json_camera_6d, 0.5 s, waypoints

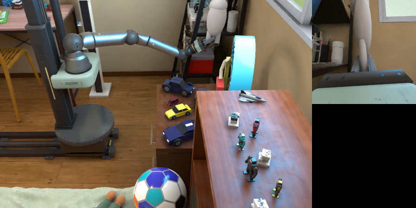R 364 -427 1825, 84 -44 -31, -3 54 -84, 18. Camera 1065, -3 -80 -60
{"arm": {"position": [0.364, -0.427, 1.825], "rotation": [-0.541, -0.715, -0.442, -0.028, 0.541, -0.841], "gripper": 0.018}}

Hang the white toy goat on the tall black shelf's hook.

{"arm": {"position": [0.363, -0.427, 1.826], "rotation": [-0.544, -0.713, -0.443, -0.027, 0.542, -0.840], "gripper": 0.001}}
